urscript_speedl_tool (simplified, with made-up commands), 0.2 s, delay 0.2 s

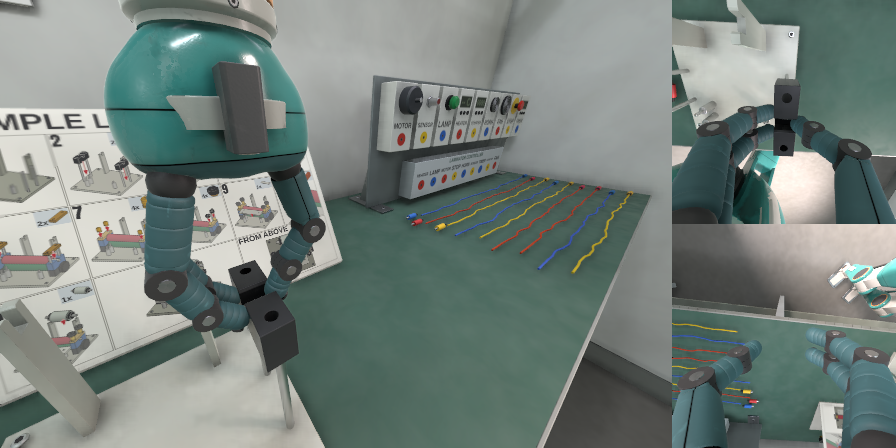R 380 34 184, -1 100 1, -70 0 -71, 45, tips 0 -32 146, 12 30 146, -12 30 146. L -59 116 129, -1 100 -1, 81 2 58, 14, tips 0 16 145, 12 -16 146, -12 -16 146. Base. Head 0 26. Camera 267, 0 44 90, 100 0 0

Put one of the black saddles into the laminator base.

right: speedl(in_tool([0.000, 0.000, 0.000, 0.00, 0.00, 0.00]), a=5)
right: rq_move(163)
right: set_thumb([0.000, 0.000, 0.000])
right: set_index([0.000, 0.000, 0.000])
right: set_middle([0.000, 0.000, 0.000])
left: speedl(in_tool([0.000, 0.000, 0.003, 0.00, 0.00, 0.00]), a=5)
left: rq_move(255)
left: set_thumb([0.000, 0.000, 0.000])
left: set_index([0.000, 0.000, 0.000])
left: set_middle([0.000, 0.000, 0.000])
set_base([0.000, 0.000, 0.00])
set_head([0.00, 0.00])
